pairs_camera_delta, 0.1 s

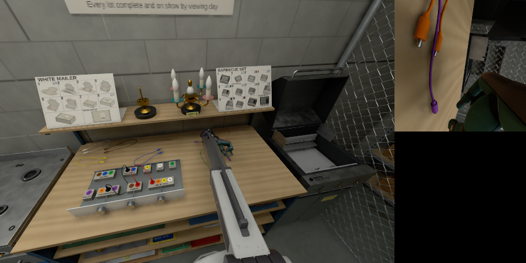R 239 170 1037, 39 89 -24, 90 -31 31, 7, tips 15 29 122, 15 66 123, 6 36 86, -9 32 78, -18 32 70. Base. Camera 825, 0 -79 -61

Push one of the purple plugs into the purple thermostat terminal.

position x=-1 y=+8 z=+6 rotation rx=+0.0 ry=-0.2 rz=+0.1 thumb thumb_x=+0 thumb_y=+0 thumb_z=+0 index index_x=+0 index_y=+0 index_z=+0 middle middle_x=+0 middle_y=+0 middle_z=+0 ring ring_x=+0 ring_y=+0 ring_z=+0 little little_x=+1 little_y=+0 little_z=+0 | base forward=+0 left=+0 turn_left=+0.0
